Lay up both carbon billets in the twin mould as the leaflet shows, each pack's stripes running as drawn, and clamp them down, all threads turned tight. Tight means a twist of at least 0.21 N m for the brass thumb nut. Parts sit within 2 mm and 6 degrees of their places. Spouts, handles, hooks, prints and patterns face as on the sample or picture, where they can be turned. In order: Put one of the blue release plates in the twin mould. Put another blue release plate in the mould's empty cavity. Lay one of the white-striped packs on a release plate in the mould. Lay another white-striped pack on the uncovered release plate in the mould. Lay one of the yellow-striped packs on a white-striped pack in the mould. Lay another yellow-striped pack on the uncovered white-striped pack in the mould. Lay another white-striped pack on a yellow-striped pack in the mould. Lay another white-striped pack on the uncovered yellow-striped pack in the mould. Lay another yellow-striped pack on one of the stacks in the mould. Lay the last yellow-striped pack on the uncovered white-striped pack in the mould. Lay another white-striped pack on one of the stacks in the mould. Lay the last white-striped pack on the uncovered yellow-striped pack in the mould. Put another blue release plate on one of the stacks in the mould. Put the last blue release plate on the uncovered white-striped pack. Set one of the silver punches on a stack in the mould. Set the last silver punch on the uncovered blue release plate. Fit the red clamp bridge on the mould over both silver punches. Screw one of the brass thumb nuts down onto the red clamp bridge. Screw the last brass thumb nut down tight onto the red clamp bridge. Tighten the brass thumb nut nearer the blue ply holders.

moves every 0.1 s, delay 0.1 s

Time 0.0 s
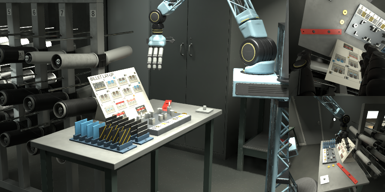C513 R519591859500600500480500402152t500408676i530590678m500590678r470590678e602454814

hold
Ri500503499r500503499
Ri500513494r500513494
Ri500520490r500520490
Ri500527483r500527483
Ri500521485r500521485
Ri500513490r500513490
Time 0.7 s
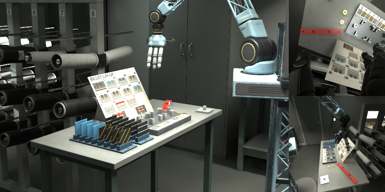C513 R519591859500600500480500402152t500407676i530618663m500590678r470618663e602454814

Ri500507494r500507494
hold
Rt500496498i500499500m500498500r500499500
Rt500493495i500487510m500501498r500487510
Rt500500499i500486510m500501498r500486510
Rt500510504i500488509m500499499r500488509
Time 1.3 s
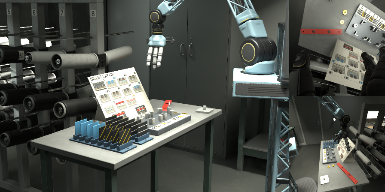C513 R519591859500600500480500402152t500404674i530617663m500589677r470617663e602454814

Rt500514506i500493505m500495501r500493505
Rt500512505i500496503m500494501r500496503
Rt500508503m500494501
Rt500505501m500495500
Rt500502500m500495500
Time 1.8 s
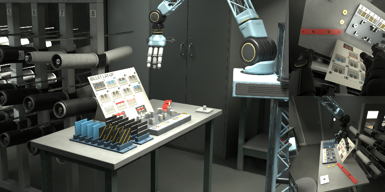C513 R519591859500600500480500402140t500419679i530607670m500582678r470607670e602454814

Rm500495500
Rt500501500m500494500
Rt500502500m500494500
Rt500503500
Rt500505501
Rt500507501 B496500500
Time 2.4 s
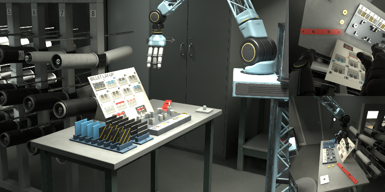C513 R519591859500600500480500402128t500422680i530607670m500573678r470607670e602454814

Rt500507501 B485500500
Rt500507500 B471500500
Rt500507500 B457500500
Rt500507500 B447500501
Rt500507500 B441500501
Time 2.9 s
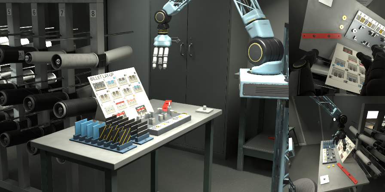C513 R532591856500600500480500402118t500432680i530607670m500573678r470607670e619454811

Rt500507499 B439500501
Rt500507499 B440500501
Rt500507499 B446500501
Rt500507499 B456500500
Rt500507498 B468500500
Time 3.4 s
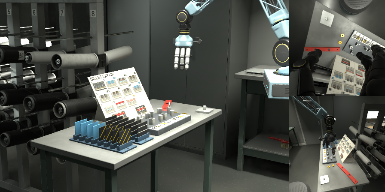C513 R562591849500600500480500402108t500442679i530607670m500573678r470607670e647454805

Rt500507498 B483500500
Rt500507498
Rt500508498
hold
hold
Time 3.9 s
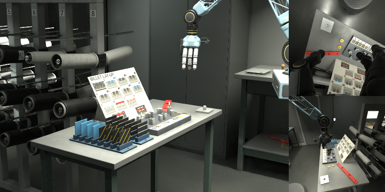C513 R568591848500600500480500402097t500453677i530607670m500573678r470607670e651454804

hold
hold
hold
R499500500
R496501499
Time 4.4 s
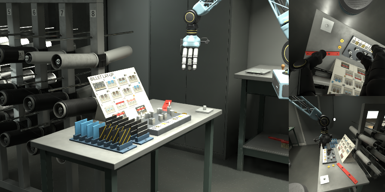C513 R568591848500600500480500402095t500455676i530607670m500573678r470607670e651454804

R492502497501500500500
R487502495
R483502494502500499500e490506504
R479504492502499499500e488508506
R475505490502499499500e485509505
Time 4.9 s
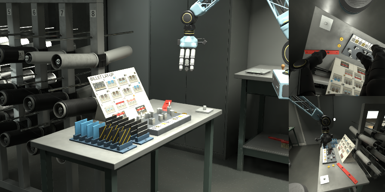C513 R562592846501600502480502402095t500455676i530607670m500573678r470607670e647456805

R471506487502500500500e482510503
R467506485503500500500e480511503
R463508483504500500500e477513503
R460508480504500501500e475514502
R457509477504500501500e473516501
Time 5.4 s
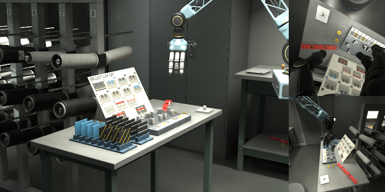C513 R545596839501600507480507402094t500455676i530607670m500573678r470607670e635463807

R455509474505500502500e472517499
R452510470505501503500e470518497
R451510466505501503500e469519496
R450510463504501504500e467521494
R449511460504501505500e467522491
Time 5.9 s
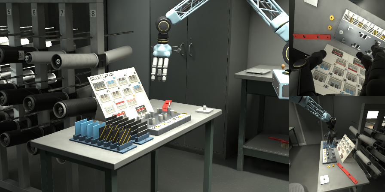C513 R520601823498599515479514403094t500455676i530607670m500573678r470607670e619473806

R449512457504502506500e467523489
R450512453505503506500e466524487
R451511451504503507500e467525485
R452511448503503508500e468525482
R454512447503503508500e469526480
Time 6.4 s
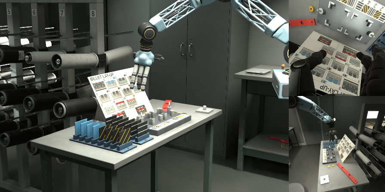C513 R493607799490597522472518406094t500455676i530607670m500573678r470607670e600487798

R457512445503503508500e470526479
R459512444502504509500e472526477
R463512444501504509500e474525476
R466512445500504509500e476525476
R469512446500504509500e478524475
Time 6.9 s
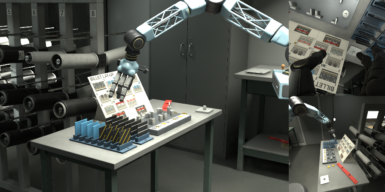C513 R471613770479594526462517409094t500455676i530607670m500573678r470607670e585502786

R472511447500505509500e480524475
R476510450500505509500e482523475
R479510453499504508500e485521476
R482510456499504508500e487520478
R484509459499504507500e488519478
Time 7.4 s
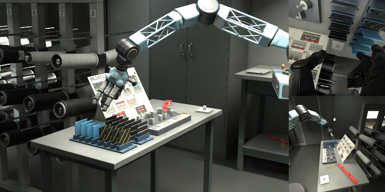C513 R458619744468591528452510413094t500455676i530607670m500573678r470607670e575515773

R487509462499503507500e490517480
R489508467498503506500e492515483
R492507472498503505500e494512485
R493506476499502504500e495511487
R495505480499502504500e496509490
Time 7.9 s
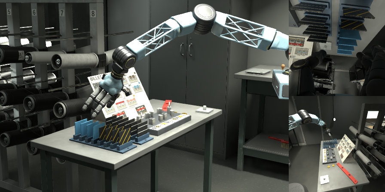C513 R451624726461588528446503416094t500455676i530607670m500573678r470607670e571523763

R497504485e497507492
R498502491500501502500e499504495
R499500495
hold
hold
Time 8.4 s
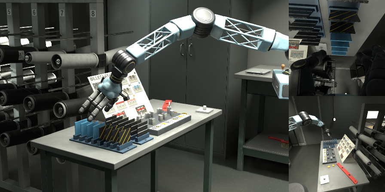C513 R450625720459587529444501417094t500455676i530607670m500573678r470607670e570525760

R500511501
R500523501
R500532501499499500500
R500533501
R501534500e495520499
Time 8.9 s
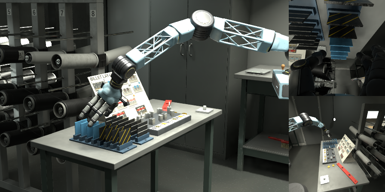C513 R450635720459587528444500417094t500455676i530607670m500573678r470607670e568531759

R501535499e495522498
R500531500e497518498
R501523501e497515499
R500512500e499508499
hold
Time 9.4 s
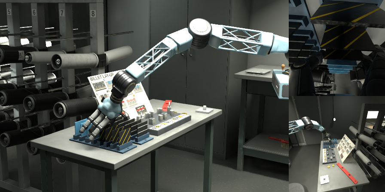C513 R450651720459587527444500417094t500455676i530607670m500573678r470607670e566540758

hold
hold
hold
hold
Rt500506500m500484502
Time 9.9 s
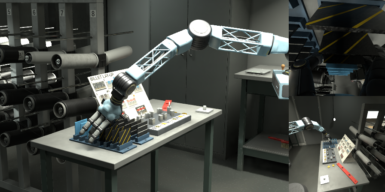C513 R450651720459587527444500417094t500455676i530607670m500573678r470607670e566540758

hold
Rm500484501
Rt500505499m500484500
Rt500508498
Rt500511497
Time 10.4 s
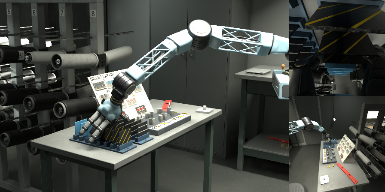C513 R450651720458587527445500417080t500459676i530607670m500561679r470607670e566540758

Rt500513497
Rt500515497
Rt500516497
hold
hold
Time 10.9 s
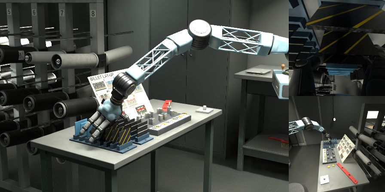C513 R450651720459587527444500417079t500462676i530607670m500564679r470607670e566539758

R500486500
R501471501500501500500
R505455504499503499500e506473509
R511450509498507497500e508471513
R520454522495516494500
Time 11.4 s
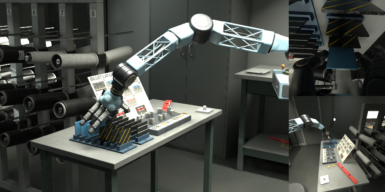C513 R452635722461588528441499420079t500463676i530607670m500565679r470607670e569529762

R531466534491525491500
R540481544488531489500
R545492549486535489500e513489547
R546498549484535490500
R544499548484534492500
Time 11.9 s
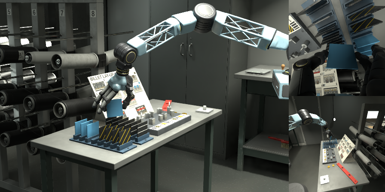C513 R473625743489597521408498462079t500463676i530607670m500565679r470607670e576519782

R542499546484532495500
R540500542485530496500e530489558
R538500540486528498500e533490557
R536500538486526499500e536489554
R536500536486525501500e540487552
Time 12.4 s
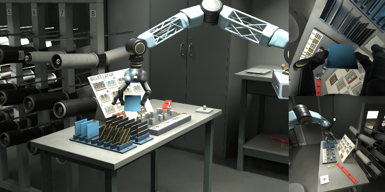C513 R493625764499600497401499514079t500463676i530607670m500565679r470607670e592511811

R535501536487525502500e543487549
R535506536488525503500e545489546
R533511534489524504500e544491541
R525516524491518504500
R515519514494510502500
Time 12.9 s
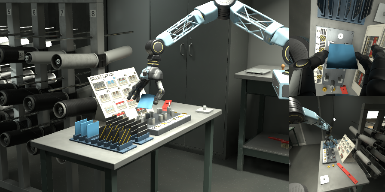C513 R509628781487597480415499553079t500463676i530607670m500565679r470607670e613505832

R506514506
R502506502499501500500
hold
hold
R498510496501500500500
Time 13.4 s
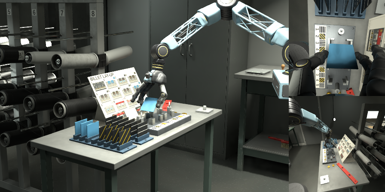C513 R511632782485596478417500556079t500463676i530607670m500565679r470607670e615507834

R496519492
R497523493501500500500
R498521497e492509498
R500519500e494511501
R501519501e495510501
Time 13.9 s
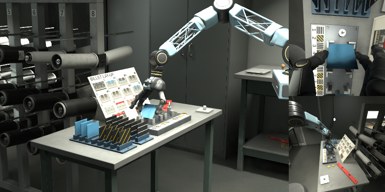C513 R510642780486597479417500556079t500463676i530607670m500565679r470607670e609512833

R501518502e497508501
R502515503e498507502
R503512504e500506503
R503510504501501501500e501504503
R502506503e501502502
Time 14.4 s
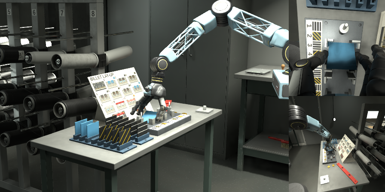C513 R511650782485597479417499556079t500463676i530607670m500565679r470607670e608516834

R501502501500500500500e501500501
R500500501
hold
Rt500492500m500507500
Rt500487500m500509500
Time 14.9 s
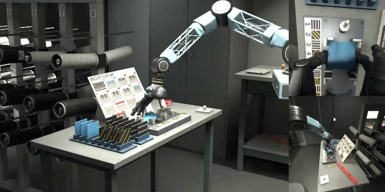C513 R511651782485597479417499556081t500462676i530607670m500566679r470607670e609516834

Rt500483499m500510499
Rt500491500m500506499
Rt500501500m500500499
Rt500505501m500498500
Rt500505500
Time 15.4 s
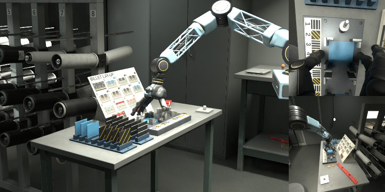C513 R511651782485597479417499556098t500452676i530607670m500573678r470607670e608516834

Rt500503500
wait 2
R500486500
R499472499500499500500
R493457494502492499500e504484495
R485454487504484497500e494491489
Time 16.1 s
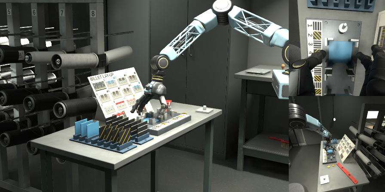C513 R510640781486597480415499553095t500455676i530607670m500573678r470607670e610511833

R472461478508473496500e476501476
R464474470511465496500e460512464
R460487465512463497500e453517455
R459495465513464498500e454518450
R459499465514465500500e458517447
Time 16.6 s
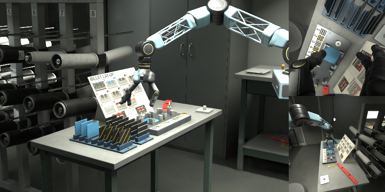C513 R495628769499600492400499504095t500455676i530607670m500573678r470607670e592516815

R457500462515466503500e462515445
R454500459515466505500
R451499458516467507500
R450499456515470510500
R449500455515472512500e480512447
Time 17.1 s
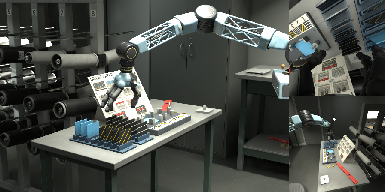C513 R471628749490598515416500445095t500455676i530607670m500573678r470607670e575524785

R449502457514476513500e483516450
R451507458512480513500e485519452
R458520464510485512500e488523458
R468533472507490511500e488529465
R479542484504494508500e491530477
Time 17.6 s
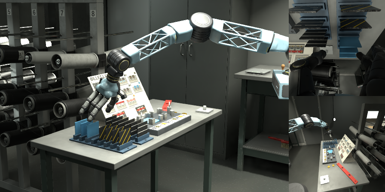C513 R446633729465589527441501419095t500455676i530607670m500573678r470607670e567536762

R490542492502497505500e493528487
R497536498
R500527499
R500514500
hold
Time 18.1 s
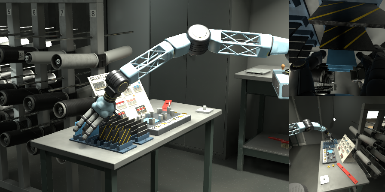C513 R442651725459587528444500417095t500455676i530607670m500573678r470607670e565546757

hold
hold
Rt500506500m500492500
Rm500484502
Rm500484501
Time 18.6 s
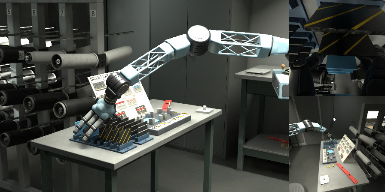C513 R442651725458587528444500417084t500458676i530607670m500565679r470607670e565546757

Rt500503500m500484501
Rt500506500m500484501
Rt500510499m500484500
Rt500513498
Rt500515498
Rt500517497
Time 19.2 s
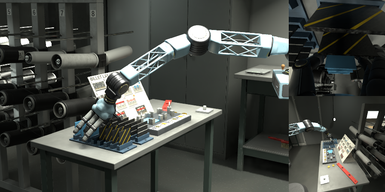C513 R442651725458587528444500417079t500460676i530607670m500562679r470607670e565546757

Rt500517496
hold
R500500500
R500498500
R500486500
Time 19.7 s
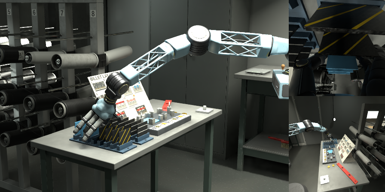C513 R442651725458587528444500417079t500463676i530607670m500565679r470607670e565546757

R501472501
R505456504499502499500e504473509
R510449510498506497500e507469513
R521454521496512495500e509468522
R533466532494518493500
